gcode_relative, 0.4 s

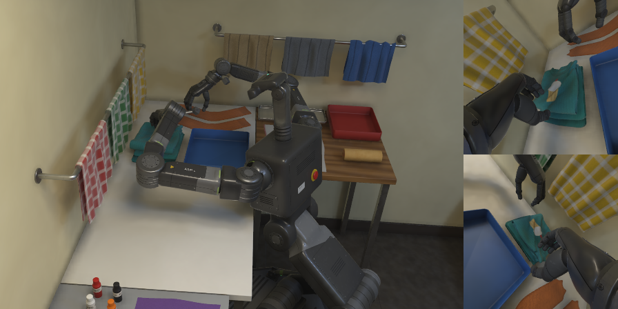R 578 -165 182, 3 8 -100, 54 83 9, 45, tips 15 17 124, 21 76 125, 4 77 125, -12 77 122, -28 78 110. L 585 51 173, 25 -7 -97, -83 49 -25, 38, tips 15 -20 125, 21 -73 125, 4 -73 125, -13 -74 122, -28 -76 109. Base. Camera -642 1386 1246, 46 -70 -55, -82 -57 4

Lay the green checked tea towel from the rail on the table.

T1 G91 G1 X0.4 Y-0.3 Z-0.2 A0.0 B0.0 C0.0 S45.0
T2 G91 G1 X0.2 Y-0.3 Z-0.1 A0.0 B0.0 C0.0 S37.7
M100 (base) -23.4 -2.6 5.0
